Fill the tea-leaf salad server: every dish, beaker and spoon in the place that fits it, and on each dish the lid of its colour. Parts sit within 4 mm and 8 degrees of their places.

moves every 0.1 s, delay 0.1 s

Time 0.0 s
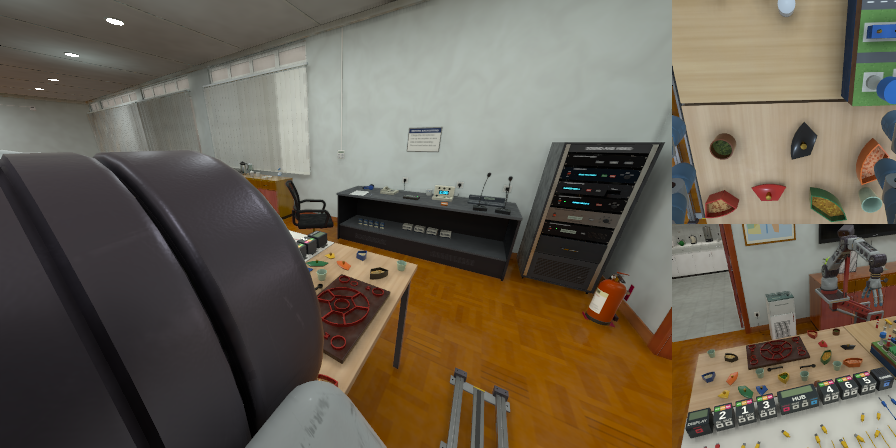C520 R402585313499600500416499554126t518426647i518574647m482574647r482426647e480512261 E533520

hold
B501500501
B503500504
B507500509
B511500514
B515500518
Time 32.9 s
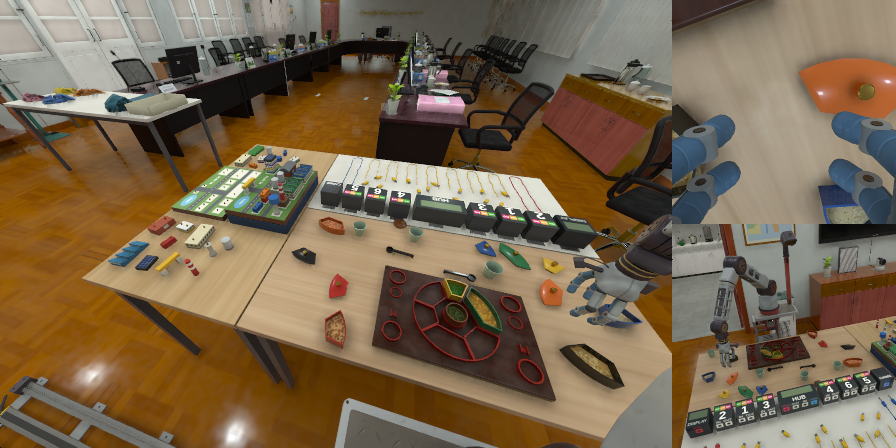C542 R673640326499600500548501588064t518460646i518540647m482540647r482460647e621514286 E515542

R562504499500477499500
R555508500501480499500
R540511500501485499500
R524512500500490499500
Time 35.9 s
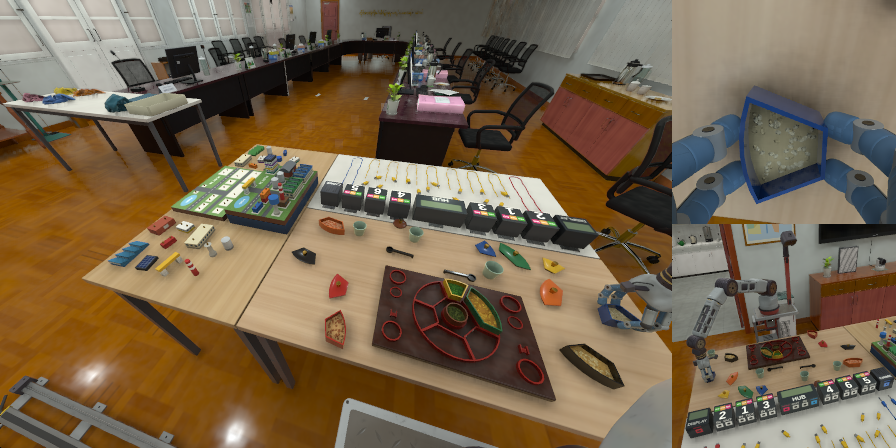C542 R702653325500600500510500599051t518466646i518534646m482534647r482467647e635538286 E515542

R468472500500510500500
R453464500500515500500m500483496r500517496
R443465500500518500500
R437475500500520500500
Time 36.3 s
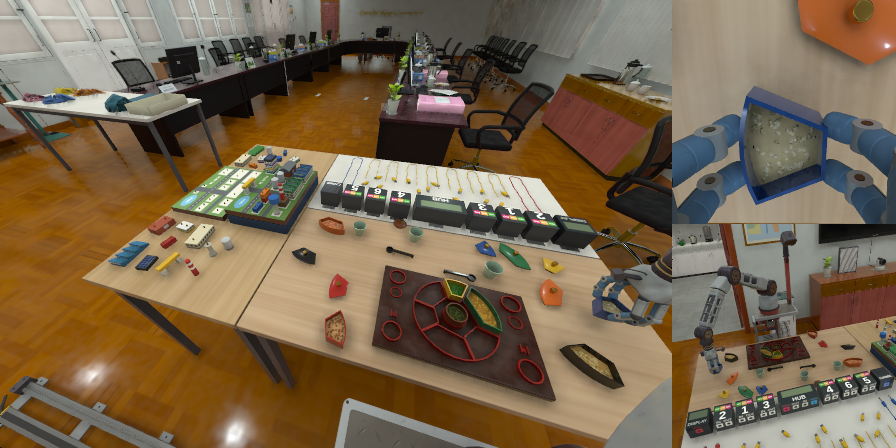C542 R686641325501600500528500596050t518467646i518533646m482533646r482467646e627521285 E515542

R435486499500520500500
R435494499500520501500
R435499500500520501500
R435499500500520501500
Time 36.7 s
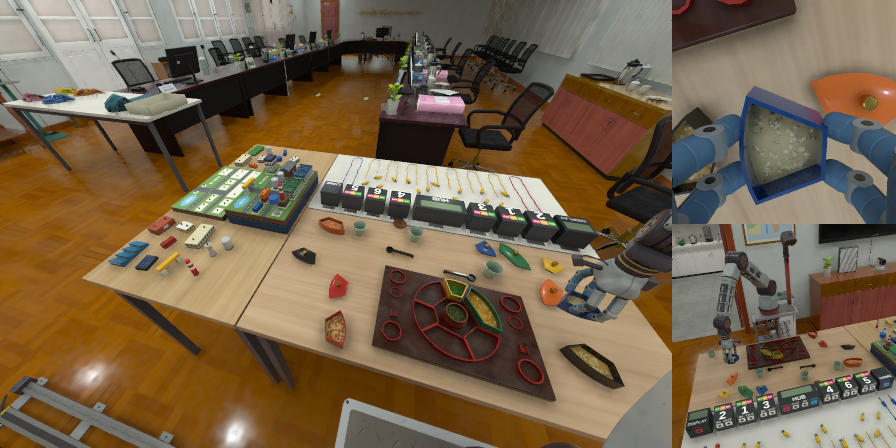C542 R658635325501600500555499584050t518467646i518533646m482533646r482467646e611503285 E515542

R435500500500520501500
R435500500500521501500
R435500500500521500500
R436499499500520500500
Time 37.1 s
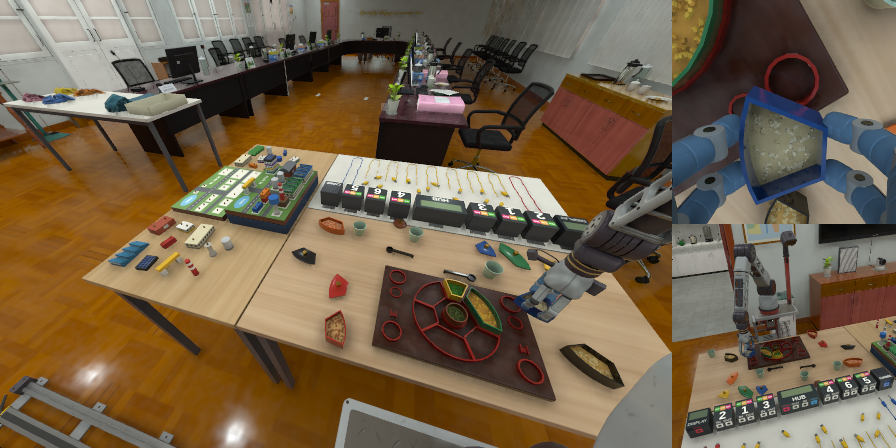C542 R629636325500600500578499563050t518467646i518533646m482533646r482467646e597494287 E515542

R436499499500520501500
R436500499500521501500
R435500500500521501500
R435499500500520501500
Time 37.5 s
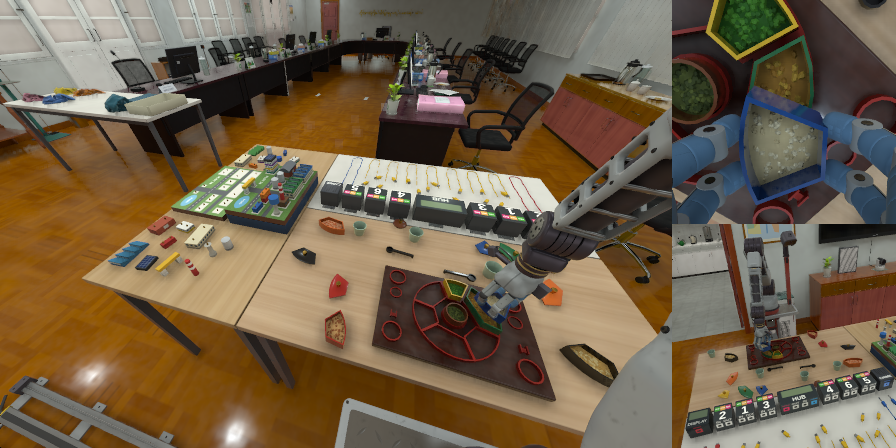C542 R601636325501600500593499537050t518467646i518533646m482533646r482467646e583488290 E515542

R436500500500520501500
R437500500500520500500
R444500499500518500500
R454502499500515501500
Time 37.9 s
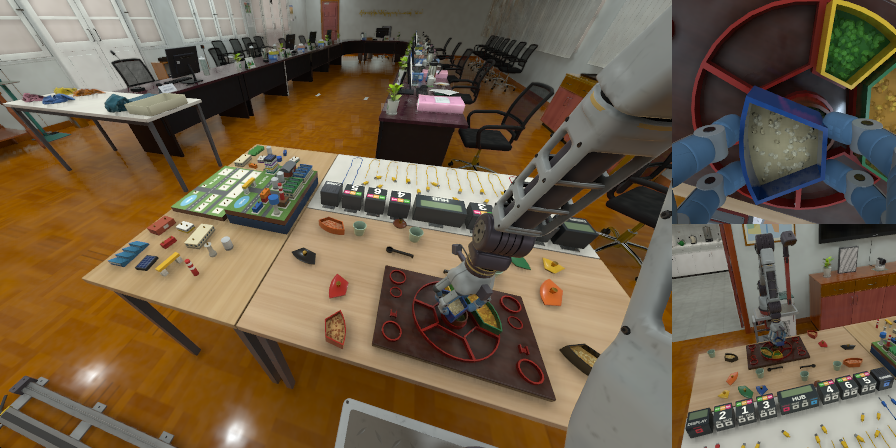C542 R574636325501600500600499508050t518467646i518533646m482533646r482467646e566485292 E515542

R471510500500510501500
R484517500500506501500
R494517500
R499512500
